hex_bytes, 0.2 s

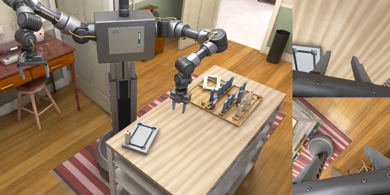R -547 746 1138, 0 100 0, -98 0 -21, 110. L 219 971 1166, 0 100 -1, 88 0 -48, 51. Base. Camera 1141, 2 61 79, 100 -3 0

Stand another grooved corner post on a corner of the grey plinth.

8008008008008008000009FE95F8187F38128248A1800800800
